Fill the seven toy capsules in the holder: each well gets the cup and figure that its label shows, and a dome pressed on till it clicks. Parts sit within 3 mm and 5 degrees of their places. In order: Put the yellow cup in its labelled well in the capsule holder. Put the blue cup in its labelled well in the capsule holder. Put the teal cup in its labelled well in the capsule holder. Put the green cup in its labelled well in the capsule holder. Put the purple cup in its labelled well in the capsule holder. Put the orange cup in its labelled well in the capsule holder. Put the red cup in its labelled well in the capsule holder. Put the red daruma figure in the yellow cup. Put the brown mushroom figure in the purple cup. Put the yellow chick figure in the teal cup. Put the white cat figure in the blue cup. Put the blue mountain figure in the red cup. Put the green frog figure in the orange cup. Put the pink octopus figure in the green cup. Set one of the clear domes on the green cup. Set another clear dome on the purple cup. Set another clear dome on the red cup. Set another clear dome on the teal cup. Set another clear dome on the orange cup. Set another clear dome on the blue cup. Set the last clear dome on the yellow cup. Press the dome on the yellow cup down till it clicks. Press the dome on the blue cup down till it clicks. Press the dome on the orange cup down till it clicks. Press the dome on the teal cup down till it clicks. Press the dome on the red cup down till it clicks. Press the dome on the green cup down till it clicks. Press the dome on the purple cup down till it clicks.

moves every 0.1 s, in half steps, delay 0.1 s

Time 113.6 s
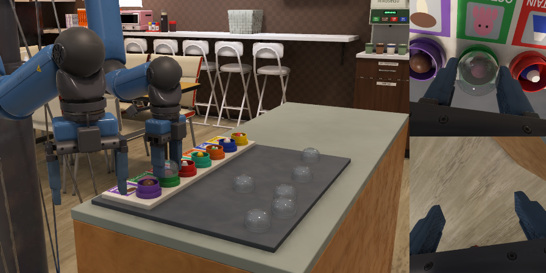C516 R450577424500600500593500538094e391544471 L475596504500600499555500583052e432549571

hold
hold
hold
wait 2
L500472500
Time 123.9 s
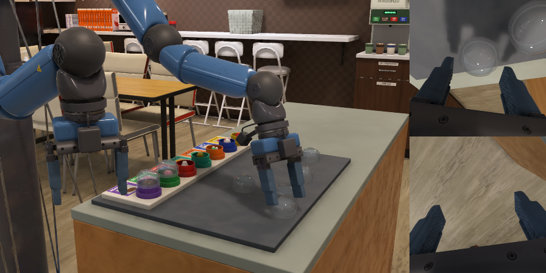C516 R450577424500600500593500538094e391544471 L539600468518594471585500553063e472524538

L500524500
L500510500
hold
L498498499500500500497
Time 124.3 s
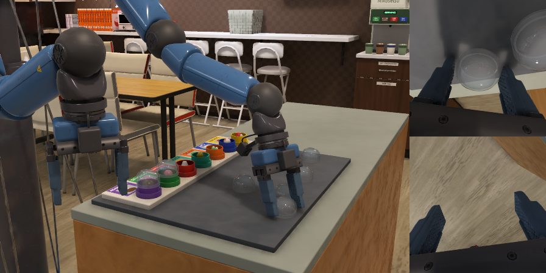C516 R450577424500600500593500538094e391544471 L539604467518594471585500553060e473521536

hold
L499500502500502500497
hold
L500498500500500500497
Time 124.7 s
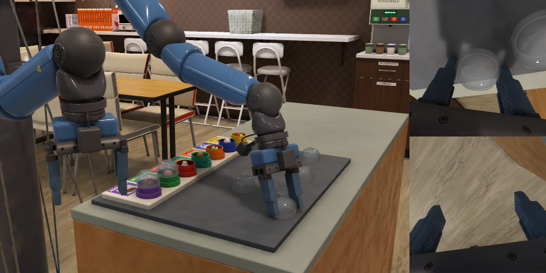C516 R450577424500600500593500538094e391544471 L539604468518594471586500552054e473521536

L500498500
L500500500500500500497
hold
hold
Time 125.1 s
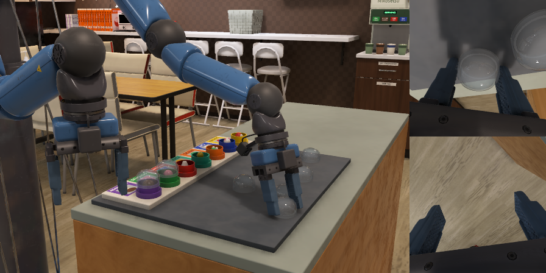C516 R450577424500600500593500538094e391544471 L539604467518594471586500552051e474521536

L494476504500498500500
L487452513500496500500
L472448526500494500500
L459450541500490500500
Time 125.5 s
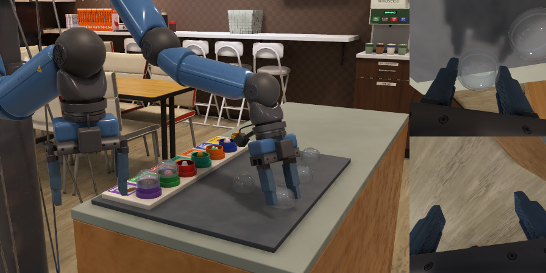C516 R450577424500600500593500538094e391544471 L537598469519594471584500554051e470526539

L445458555500488500500
L436470565500484500500
L428484568499482502500
L425492572499482502500
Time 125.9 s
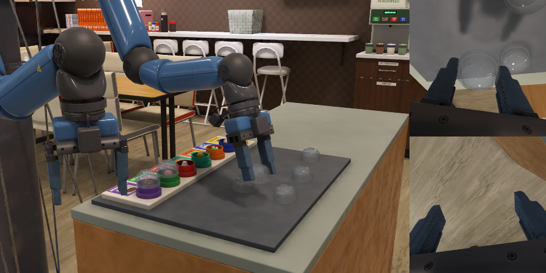C516 R450577424500600500593500538094e391544471 L524590482522594473578500562051e456539551

L425498572500484500500
L424500574502484501500
L426502574502482501500
L427502572500482500500
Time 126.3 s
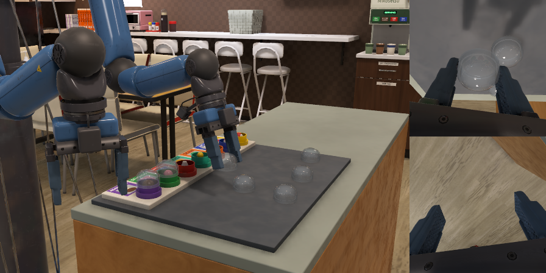C516 R450577424500600500593500538094e391544471 L508589498525594476570500572051e440547566

L427502572500482500500
L427504572499482502500
L434508564499484502500
L447510552502488501500
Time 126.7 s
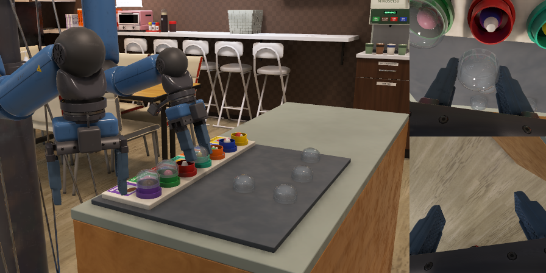C516 R450577424500600500593500538094e391544471 L492590514528594479559501581051e425550582

L466508533502492501500
L487506514
hold
hold
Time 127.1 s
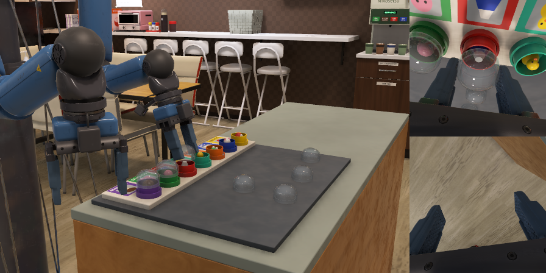C516 R450577424500600500593500538094e391544471 L486591520528594481555500584052e417549590

hold
hold
L498506499
L501512498
